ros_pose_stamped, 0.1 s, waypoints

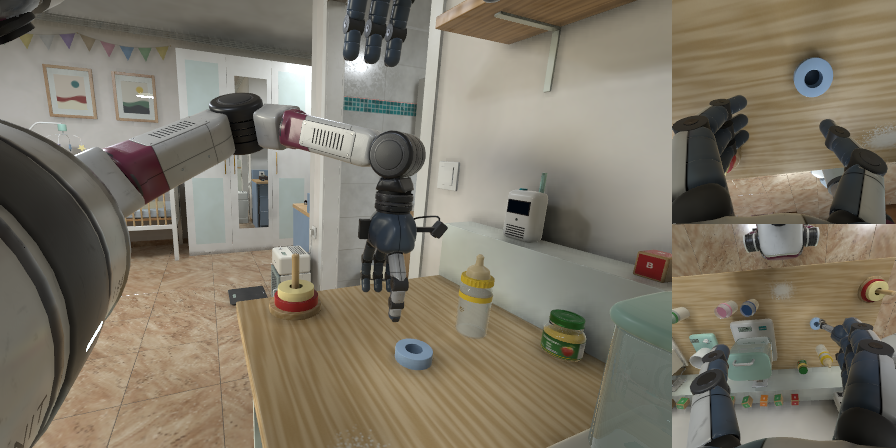R 461 -3 430, 0 0 -100, 0 100 0, 126, tips 0 -75 145, 23 74 147, 0 74 147, -23 74 147. L 575 197 92, -1 1 -100, -26 -97 0, 84, tips 0 52 145, 23 -50 147, 0 -50 147, -23 -50 146. Camera 302 -240 324, 37 91 -21, 93 -37 3
right_pose: {position: {x: 0.4613, y: -0.0032, z: 0.4299}, orientation: {x: 0.000, y: 1.000, z: 0.000, w: 0.000}}
right_gripper: {position: 0.1261}
right_thumb: {thumb_x: 0.0000, thumb_y: -0.0753, thumb_z: 0.1451}
right_index: {index_x: 0.0230, index_y: 0.0736, index_z: 0.1467}
right_middle: {middle_x: 0.0000, middle_y: 0.0736, middle_z: 0.1467}
right_ring: {ring_x: -0.0230, ring_y: 0.0736, ring_z: 0.1467}
left_pose: {position: {x: 0.5755, y: 0.1972, z: 0.0924}, orientation: {x: -0.992, y: 0.129, z: 0.007, w: 0.003}}
left_gripper: {position: 0.0840}
left_thumb: {thumb_x: 0.0000, thumb_y: 0.0518, thumb_z: 0.1448}
left_index: {index_x: 0.0230, index_y: -0.0496, index_z: 0.1466}
left_middle: {middle_x: 0.0000, middle_y: -0.0500, middle_z: 0.1465}
left_ring: {ring_x: -0.0230, ring_y: -0.0503, ring_z: 0.1464}

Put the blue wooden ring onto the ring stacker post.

right_pose: {position: {x: 0.4602, y: -0.0031, z: 0.4301}, orientation: {x: 0.000, y: 1.000, z: 0.000, w: 0.000}}
left_pose: {position: {x: 0.6045, y: 0.1484, z: 0.0515}, orientation: {x: -0.991, y: 0.133, z: -0.003, w: 0.002}}
left_gripper: {position: 0.0844}
left_thumb: {thumb_x: 0.0000, thumb_y: 0.0521, thumb_z: 0.1448}
left_index: {index_x: 0.0230, index_y: -0.0501, index_z: 0.1464}
left_middle: {middle_x: 0.0000, middle_y: -0.0508, middle_z: 0.1465}
left_ring: {ring_x: -0.0230, ring_y: -0.0512, ring_z: 0.1462}
